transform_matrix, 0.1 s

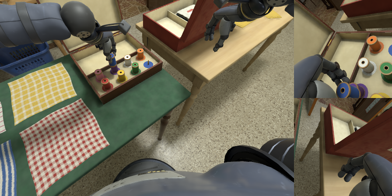R 470 -320 1013, 0 0 -100, 100 -9 0, 44, tips 15 17 124, 24 76 125, 6 76 125, -10 40 66, -22 39 60. L 559 37 939, -1 0 -100, -97 23 1, 24, tips 15 -27 124, 24 -65 125, 6 -67 125, -10 -43 56, -22 -42 51. Base. Head -12 58. Camera 118 -14 1304, 52 -11 -85, -21 -98 0
right matrix: 0.086 0.996 -0.002 0.470 0.996 -0.086 -0.002 -0.320 -0.003 -0.002 -1.000 1.013; gripper: 0.044; thumb: 0.015 0.017 0.124; index: 0.024 0.076 0.125; middle: 0.006 0.076 0.125; ring: -0.010 0.040 0.066; little: -0.022 0.039 0.060
left matrix: -0.225 -0.974 -0.006 0.559 -0.974 0.225 0.005 0.037 -0.003 0.007 -1.000 0.939; gripper: 0.024; thumb: 0.015 -0.027 0.124; index: 0.024 -0.065 0.125; middle: 0.006 -0.067 0.125; ring: -0.010 -0.043 0.056; little: -0.022 -0.042 0.051
base: 0.000 0.000 0.000
head: -0.209 1.012

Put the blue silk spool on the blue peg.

right matrix: 0.086 0.996 -0.003 0.470 0.996 -0.086 -0.001 -0.320 -0.001 -0.003 -1.000 1.013; thumb: 0.015 0.018 0.124; index: 0.024 0.075 0.125; little: -0.021 0.039 0.059
left matrix: -0.293 -0.956 0.000 0.568 -0.956 0.293 -0.005 -0.017 0.005 -0.002 -1.000 0.939; gripper: 0.009; thumb: 0.015 -0.040 0.121; index: 0.023 -0.059 0.123; middle: 0.006 -0.059 0.123; little: -0.022 -0.042 0.050
head: -0.207 1.011
